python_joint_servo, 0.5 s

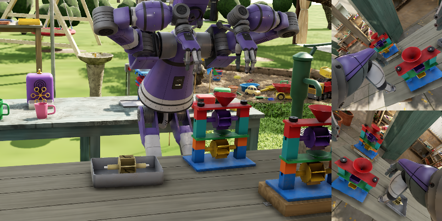R joints 151 46 -91 127 83 -87 80, 449 -101 362, 0 0 -100, 100 2 0, 70, tips 15 4 124, 24 89 126, 7 90 126, -10 40 66. L joints 150 49 -90 129 83 -90 81, 445 118 362, 0 0 -100, -100 -2 0, 70, tips 15 -4 124, 23 -89 126, 6 -89 125, -10 -40 66. Torso joints 383. Base. Camera 2097 -772 665, -91 32 -25, 32 95 4
right.servo_j([2.627, 0.810, -1.594, 2.222, 1.451, -1.522, 1.399])
right.gripper.move(0.070)
right.move_thumb(0.015, 0.004, 0.124)
right.move_index(0.024, 0.089, 0.126)
right.move_middle(0.007, 0.090, 0.126)
right.move_ring(-0.010, 0.040, 0.066)
left.servo_j([2.611, 0.855, -1.569, 2.248, 1.445, -1.564, 1.406])
left.gripper.move(0.070)
left.move_thumb(0.015, -0.004, 0.124)
left.move_index(0.023, -0.089, 0.126)
left.move_middle(0.006, -0.089, 0.125)
left.move_ring(-0.010, -0.040, 0.066)
torso.move(0.383)
base.move(0.000, 0.000, 0.000)

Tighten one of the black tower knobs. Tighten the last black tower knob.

finish()
